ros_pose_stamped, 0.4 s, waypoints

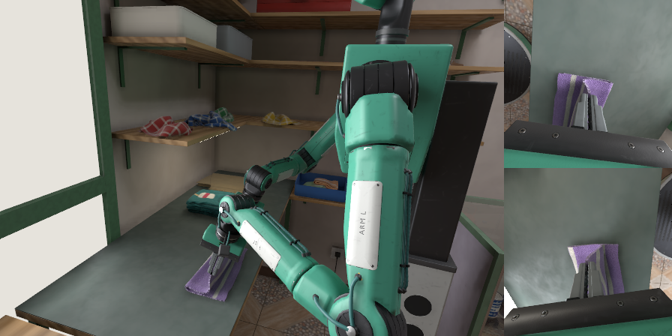R 453 -6 892, 31 7 -95, -94 -12 -32, 3. L 417 243 891, 31 1 -95, 94 15 31, 3. Base. Camera 96 839 1387, 34 -90 -28, -93 -36 5
right_pose: {position: {x: 0.4530, y: -0.0060, z: 0.8916}, orientation: {x: -0.742, y: 0.651, z: -0.096, w: 0.131}}
right_gripper: {position: 0.0029}
left_pose: {position: {x: 0.4166, y: 0.2433, z: 0.8908}, orientation: {x: 0.643, y: 0.750, z: 0.105, w: 0.116}}
left_gripper: {position: 0.0029}
base: {forward: 0.0000, left: 0.0000, turn_left: 0.000}

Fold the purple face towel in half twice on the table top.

right_pose: {position: {x: 0.5041, y: -0.0004, z: 0.9296}, orientation: {x: -0.745, y: 0.654, z: -0.079, w: 0.108}}
right_gripper: {position: 0.0037}
left_pose: {position: {x: 0.4641, y: 0.2492, z: 0.9286}, orientation: {x: 0.648, y: 0.751, z: 0.083, w: 0.099}}
left_gripper: {position: 0.0042}
